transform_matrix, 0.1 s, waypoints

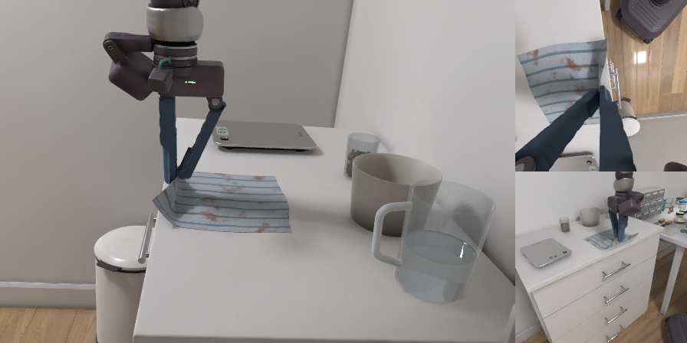R 634 -50 874, 4 -3 -100, -71 70 -5, 1. Camera 100 -629 1201, 73 57 -36, 64 -76 9
matrix: -0.705 -0.708 0.037 0.634 -0.709 0.704 -0.029 -0.050 -0.006 -0.046 -0.999 0.874; gripper: 0.001

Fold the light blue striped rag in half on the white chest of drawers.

matrix: -0.706 -0.708 -0.031 0.660 -0.708 0.705 0.038 -0.080 -0.005 0.049 -0.999 0.874; gripper: 0.000
